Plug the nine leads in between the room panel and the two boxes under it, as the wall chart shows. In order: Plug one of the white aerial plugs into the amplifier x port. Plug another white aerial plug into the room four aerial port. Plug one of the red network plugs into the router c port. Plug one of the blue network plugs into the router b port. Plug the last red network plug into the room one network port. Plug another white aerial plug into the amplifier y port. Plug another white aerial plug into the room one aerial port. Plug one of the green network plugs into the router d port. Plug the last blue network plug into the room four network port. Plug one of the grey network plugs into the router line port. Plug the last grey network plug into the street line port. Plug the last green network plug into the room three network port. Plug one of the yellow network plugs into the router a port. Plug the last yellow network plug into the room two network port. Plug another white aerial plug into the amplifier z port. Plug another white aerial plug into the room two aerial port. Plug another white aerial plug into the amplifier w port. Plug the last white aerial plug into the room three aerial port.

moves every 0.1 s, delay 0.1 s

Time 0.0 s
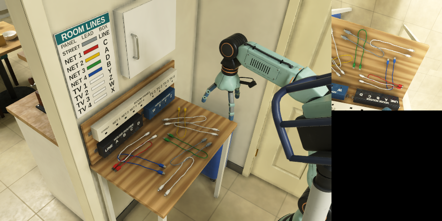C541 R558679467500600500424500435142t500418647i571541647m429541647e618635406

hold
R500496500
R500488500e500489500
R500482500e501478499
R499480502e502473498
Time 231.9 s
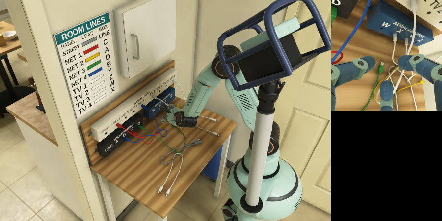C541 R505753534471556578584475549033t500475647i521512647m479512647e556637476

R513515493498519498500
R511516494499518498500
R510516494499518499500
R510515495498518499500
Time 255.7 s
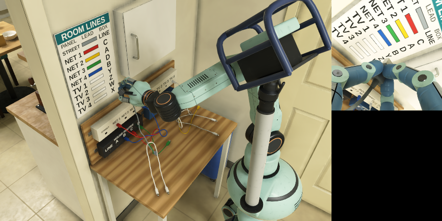C541 R460657467434518572558451565005t500486646i502501645m487508645e579625455

Rt499510495
Rt499510495
Rt499510495
Rt499510495
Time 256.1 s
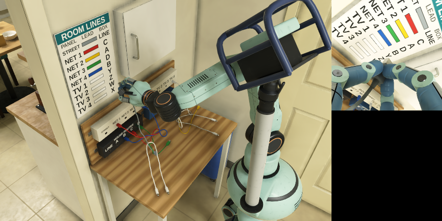C541 R460657467434518572558451565005t500486646i502501645m487508645e579625455

Rt499510495
Rt499510495
Rt499510495
Rt499510495
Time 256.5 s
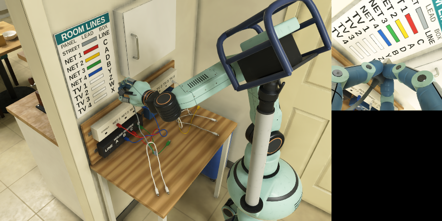C541 R460657467434518572558451565005t500486646i502501645m487508645e579625455

Rt499510495
Rt499510495m512489492
Rt499510495
Rt499510495
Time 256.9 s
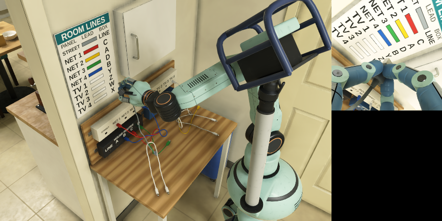C541 R460657467434518572558451565005t500486646i502501645m487508645e579625455

Rt499511495
Rt499511495
Rt499511495
Rt499511494
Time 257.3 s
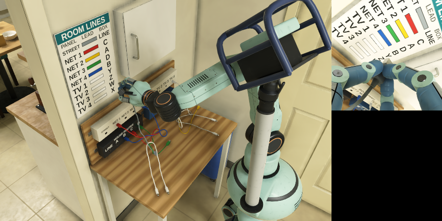C541 R460657467434518572558451565005t500486646i502501645m487508645e579625455

hold
hold
Rt499510494
Rt499510494
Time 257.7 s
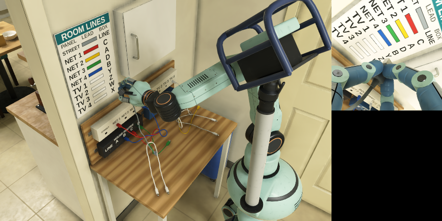C541 R460657467434518572558451565005t500486646i502501645m487508645e579625455

R502498502t499510494
R507494505t499511495
R513490509
R519486513
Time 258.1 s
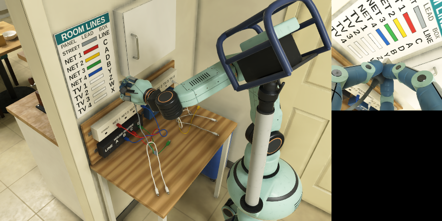C541 R462655468434518572558451565005t500486645i502501645m487508645e581625456

R524483517
R528482521499500499500
R530485522
R532488522t499510495i497498498m510490493
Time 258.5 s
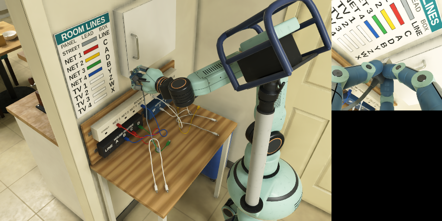C541 R472648476433519572557451566005t500486646i502501645m487508645e593623461

R533492522t499511494i496497497m512489492
R533496523t499511494
R533499522t499510495i497498498m511490493
R533500522t499510495i496498498
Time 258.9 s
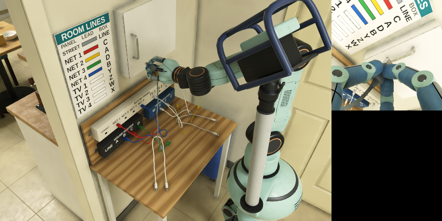C541 R487646486433519572557451566005t500486646i502501645m487508645e609623467

R533500522t499510495m512489492
R534501523t499510495
R535501523t499511494
R535502523t499509495i497498498m510490493
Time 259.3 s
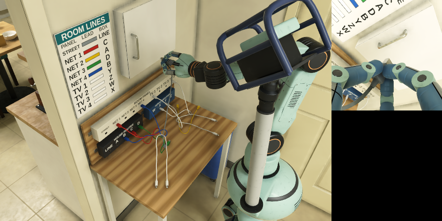C541 R504646497433519572557451566005t500486646i502501645m487508645e631627469

R532502520t499508496i498499499m509491494
R526502516t499508496i499499499
R516501510t499507497m508492495
R507500505t499507497i499499500
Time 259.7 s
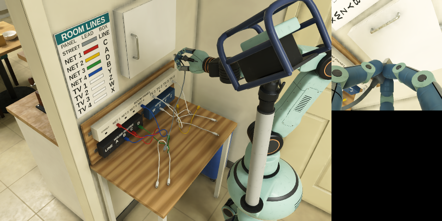C541 R515647504433519572557452566006t500486646i502501645m487508645e642630466

hold
hold
hold
hold
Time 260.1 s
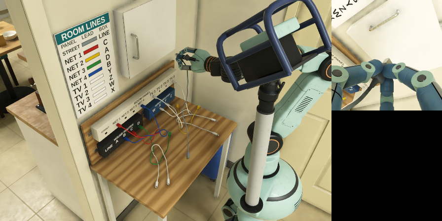C541 R515647505434520572557451566006t500485646i502501645m487508645e644631465

hold
hold
hold
hold
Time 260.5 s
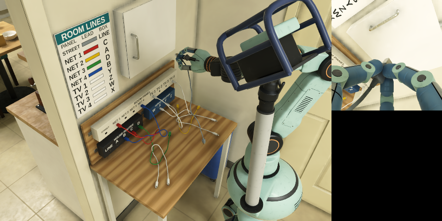C541 R515647505434520572557451566006t500485646i502501645m487508645e644631465

hold
hold
hold
hold
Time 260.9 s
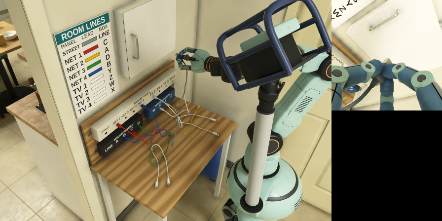C541 R515647505434520572557451566006t500485646i502501645m487508645e644631465

hold
hold
hold
hold
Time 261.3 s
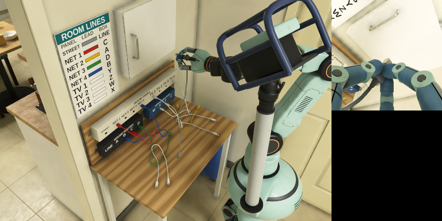C541 R515647505434520572557451566006t500485646i502501645m487508645e644631465

Rt499508496i499499499m507492495
hold
hold
hold
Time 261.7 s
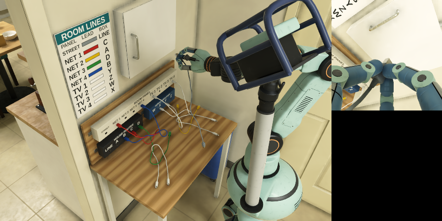C541 R515647505434520572557451566006t500485646i502501645m486508645e644631465

hold
hold
hold
hold
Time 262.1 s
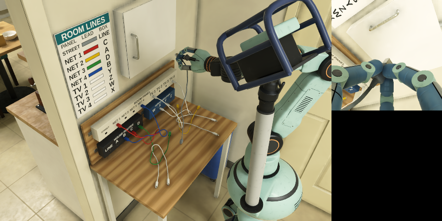C541 R515647505434520572557451566006t500486646i502501645m486508645e644631465

hold
hold
hold
hold
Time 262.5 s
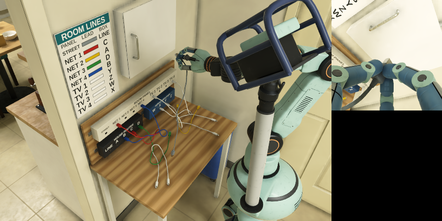C541 R515647505434520572557451566006t500486646i502501645m486508645e644631465

hold
hold
hold
hold
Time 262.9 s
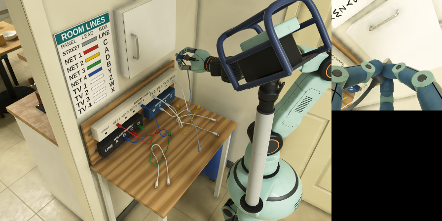C541 R515647505434520572557451566006t500486646i502501645m486508645e644631465

hold
hold
hold
hold
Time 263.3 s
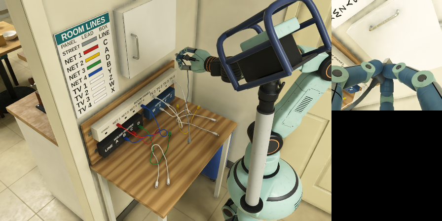C541 R515647505434520572557451566006t500486646i502501645m486508645e644631465

hold
hold
hold
hold
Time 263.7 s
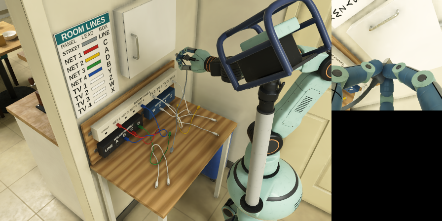C541 R515647505434520572557451566006t500486646i502501645m486508645e644631465

hold
hold
hold
hold
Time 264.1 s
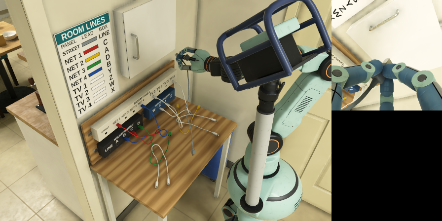C541 R515647505434520572557451566006t500486646i502501645m486508645e644631465

hold
hold
hold
hold
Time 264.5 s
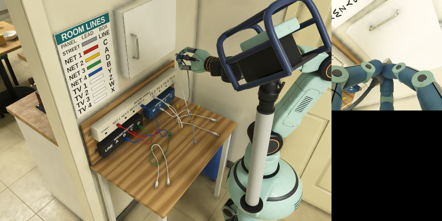C541 R515647505434520572557451566006t500486646i502501645m486508645e644631465

hold
hold
hold
hold
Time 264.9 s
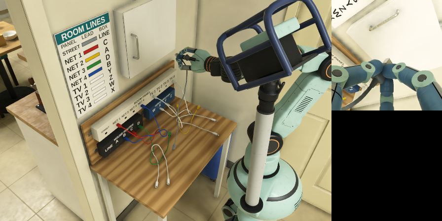C541 R515647505434520572557451566006t500486646i502501645m486508645e644631465

hold
hold
hold
hold
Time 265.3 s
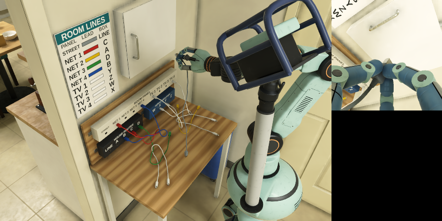C541 R515647505434520572557451566006t500486646i502501645m486508645e644631465

hold
hold
hold
hold
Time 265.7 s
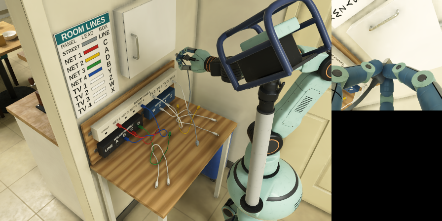C541 R515647505434520572557451566006t500486646i502501645m486508645e644631465

hold
hold
R499509501501500498500
R498519501501501495500
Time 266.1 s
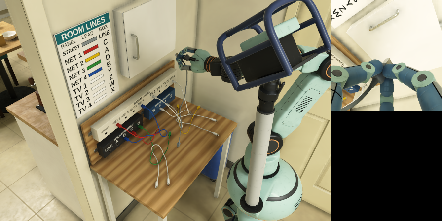C541 R515648505434520572557450566006t500486646i502501645m486508645e644631465

R496529502500501493500
R495537502500501492500t499508496m507493496
R494545503500501491500
R492549503500501490500
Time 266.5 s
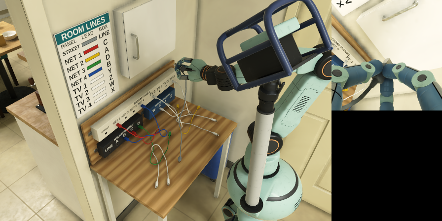C541 R514661506437526573553445565006t500486646i502501645m486508646e640629464

R490551503500501489500
R488550502500500490500
R485549498499499491500
R482549493498497491500
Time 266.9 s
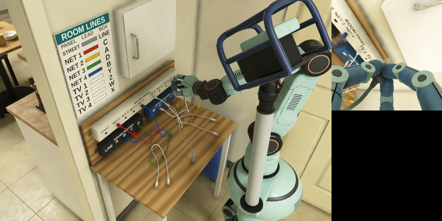C541 R509683507442535574544437564006t500486646i502501645m486508646e627625462

R479546486498495492500t499509496i497498499m508492495
R477543481498493494500
R476539477497492496500
R476538475496492496500t499509495i497498497m509492494
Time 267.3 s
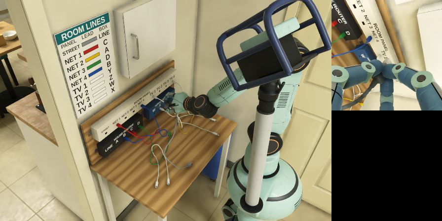C541 R498706499440544567531435570006t500486646i502501645m486508646e602622463

R475537473496492497500t499510495i496497497m510491494
R474537472496492498500t499511494i495496496m511490493
R474536473495493498500t499511494
R473537475495493498500t499511494
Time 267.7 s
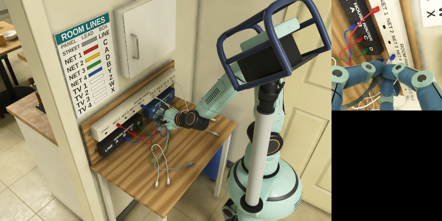C541 R489720488436549559522438575005t500486646i502501645m486508646e588623462

R472538477495494498500
R473539481495496498500t499510495i496497497
R472541485495497499500
R472542489494498499500
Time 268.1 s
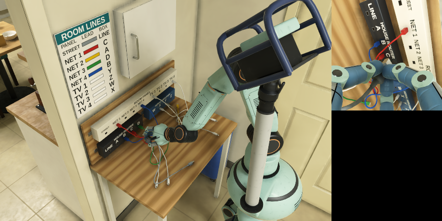C541 R475740478434556550514444581005t500486645i502501645m486508646e562631458

R472543494494499499500
R472543500495501499500
R471542506495502500500
R470541510495503501500
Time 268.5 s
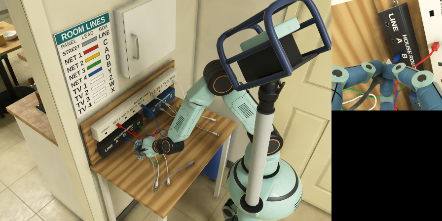C541 R464757477435560547514449585005t500486645i502501645m486508646e547640456

R467539514496503503500
R465534518497504504500
R464530521497505505500
R463527524498505505500t499510495i496497498m512491493
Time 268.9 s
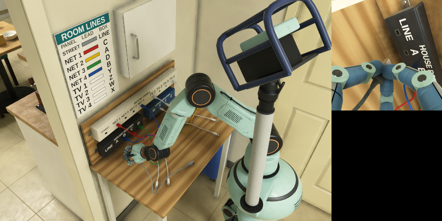C541 R450773483436560547521455587005t500486645i502501645m486508646e531656458

R467521522500503505500t499510495
R473514519500503505500t499511495m512490493
R479509515500503504500t499511495
R484507513t499511494
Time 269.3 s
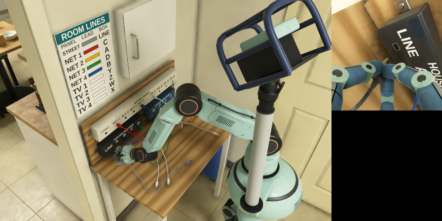C541 R436782492435557550529458586005t500486646i502501645m487508646e522670462

R490504509501501502500t499509495i498498498m509491494
R494502505t499508496i499499499m508492495
R497501502500500501500t499507496m507492495
Rt499507496
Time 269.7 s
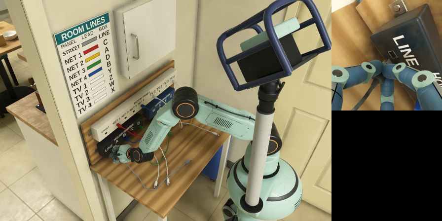C541 R432784495434555552531458585005t500486646i502501645m487509646e519675464

Rt499507496
R500499500
hold
hold
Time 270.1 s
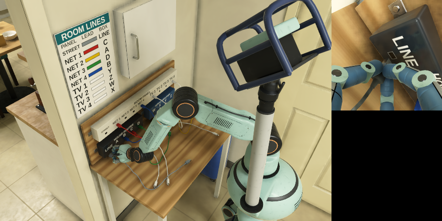C541 R432784495434555551531458585006t500486645i502501645m487508646e519675464

hold
R497499501501500501500
R495498502
R495499502501499500500
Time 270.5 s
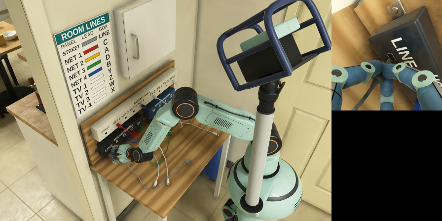C541 R431784495433554552532458585006t500486645i502501645m487508646e519675464

R496500503
R498501503
R498501503
R498501502
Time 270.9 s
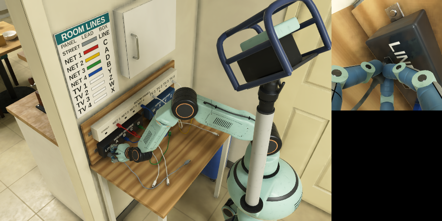C541 R430784496433554552531457585006t500486645i502501645m487508646e519676465

R498501502
R497500502
R497500503
Rt499509496i497498498m509491494
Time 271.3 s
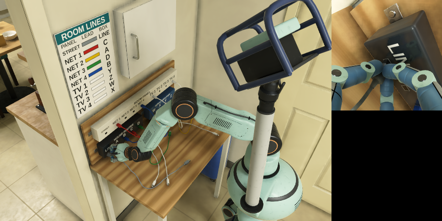C541 R429784497433554552531457585006t500486645i502501645m486508645e519677465

Rt499510496i496497498m511491494
R498501501t499511495i495497497m511490493
Rt499511495
R498501502t499510495
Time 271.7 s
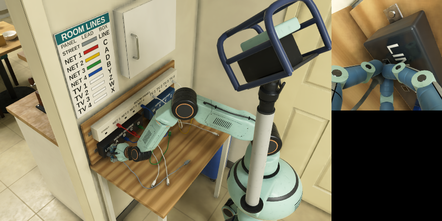C541 R429784497433554551531457585005t500486645i502501645m486508645e519677465

R497501503
R496502503
R496502504
R496502503
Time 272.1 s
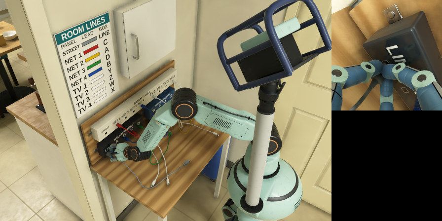C541 R428784497433554551531457585005t500486645i501501644m486508645e518677465

hold
R497502503t499510495i497498498m511491493
hold
hold
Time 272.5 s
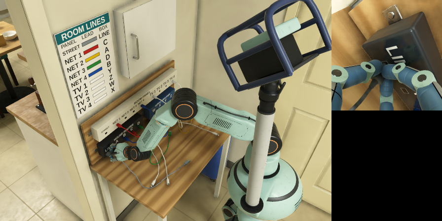C541 R428784498433554551531457585005t500486645i502500644m486507645e518678465

R499501501t499508497i497498499m508494496
R500500500t500503499i499499500m503498499
R502501499501500501500t500499500i501500500m499500500
R505503497t500497500i503502500m497501500
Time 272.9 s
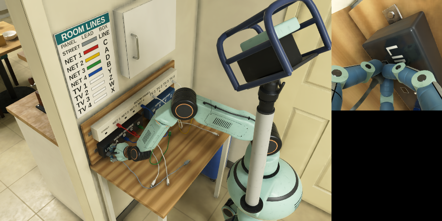C541 R428784497433553552531457585006t500485646i502501645m486508646e518677465

R507504495501499502500t500495500i504503500m496502500
R508504495
R506503496501499501500t500498500m498501500
R504502498501499501500t500502499i501500499m502499499
